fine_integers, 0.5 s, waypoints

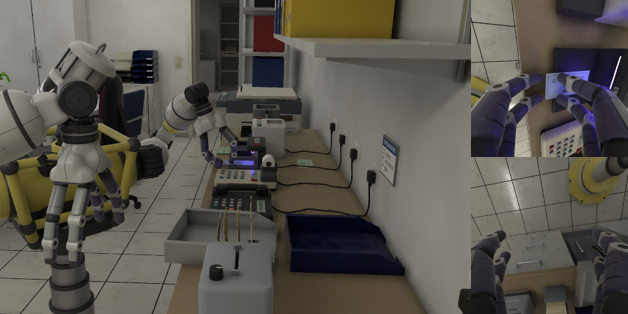R 628 -169 952, 0 0 -100, -61 79 0, 202, tips 29 -117 235, 29 116 235, -29 116 235, -29 -116 235. L 81 740 852, 27 27 -92, 65 66 38, 34, tips 29 30 234, 29 -29 234, -29 -29 234, -29 30 235. Camera 1635 -585 1442, -72 64 -27, 66 75 1
62804,-16890,95237,-10114,29742,11,20170,2948,-11669,23461,2948,11644,23469,-2948,11645,23469,-2948,-11647,23468,8086,74000,85233,11127,27239,5408,3384,2948,3012,23427,2948,-2932,23429,-2948,-2942,23435,-2948,3029,23481

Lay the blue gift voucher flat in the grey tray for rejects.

62813,-16865,95242,-10113,29742,6,20170,2948,-11659,23465,2948,11634,23473,-2948,11634,23473,-2948,-11634,23473,9865,75721,86385,10921,26705,6677,3508,2948,3048,23511,2948,-3067,23498,-2948,-3065,23497,-2948,3051,23496
